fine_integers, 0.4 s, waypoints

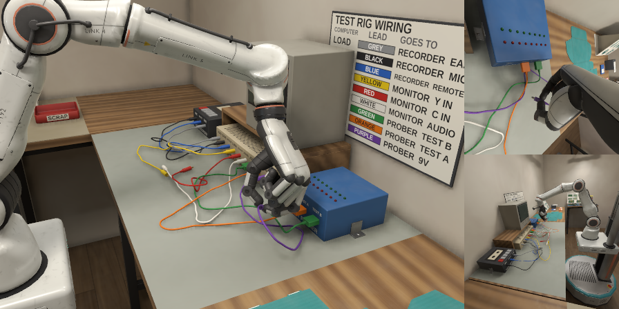R 571 -173 73, -49 10 -87, 50 -78 -38, 0, tips 25 53 154, 26 78 157, 9 64 89, -15 61 79, -31 59 72. Base. Camera 213 -801 519, 39 83 -40, 91 -42 0
57055,-17260,7337,-26616,-8919,6432,0,2487,5349,15429,2611,7758,15660,936,6418,8897,-1464,6075,7914,-3120,5921,7219,0,0,0

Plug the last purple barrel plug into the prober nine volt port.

59190,-14438,6311,-30613,-5081,3720,0,2882,7742,14088,3124,5481,14209,934,6358,8844,-1501,6123,7857,-3042,5901,7273,-3,0,0
